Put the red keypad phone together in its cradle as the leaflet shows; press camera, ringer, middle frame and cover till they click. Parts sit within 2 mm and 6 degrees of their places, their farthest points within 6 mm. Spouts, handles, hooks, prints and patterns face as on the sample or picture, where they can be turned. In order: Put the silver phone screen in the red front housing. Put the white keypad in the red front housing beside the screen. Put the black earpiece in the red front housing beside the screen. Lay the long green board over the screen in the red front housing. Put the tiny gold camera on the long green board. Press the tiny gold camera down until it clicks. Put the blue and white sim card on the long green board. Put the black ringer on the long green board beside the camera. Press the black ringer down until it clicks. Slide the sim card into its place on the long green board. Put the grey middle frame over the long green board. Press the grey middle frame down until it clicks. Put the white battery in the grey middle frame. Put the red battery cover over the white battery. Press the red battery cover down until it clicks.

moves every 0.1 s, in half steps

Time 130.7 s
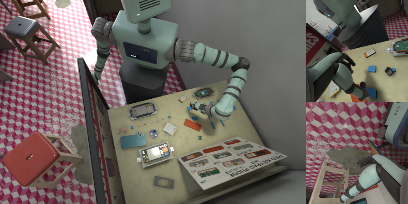C565 R369822415428527436547587484081t513490603i518589604m503590605e420722453 L579713337506599512589500455034t512492592i512429593m505463562e628660382

L464490431497462501500
L464490431497462501500
L464490431497462501500
L464490431497462501500
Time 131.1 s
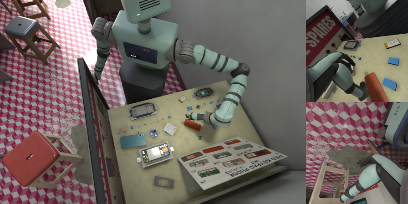C565 R369822415428527436547587484081t513490603i518589604m503590605e420722453 L573712324503599512598500478034t512492592i512429593m505463562e626661373

L466490432497462501500
L465490434497462501500
L464490433497462501500
L464490431497462501500
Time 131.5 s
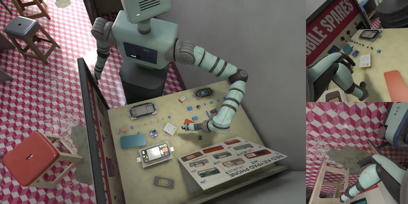C565 R369822415428527436547587484081t513490603i518589604m503590605e420722453 L564710306499599512599500511034t512492592i512429593m505463562e622663364

L464490433497462501500
L464492433498462499500
L464490433498462499500
L464490433497462501500
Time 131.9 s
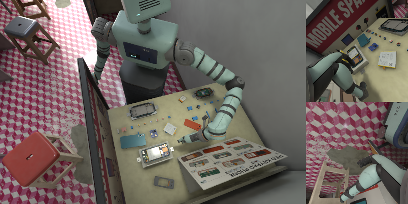C565 R369822415428527436547587484081t513490603i518589604m503590605e420722453 L556708291496599511592499539034t512492592i512429593m505463562e617666355

L464490433497462501500
L464490433498462499500
L464490433496462498500
L464490433496462498500
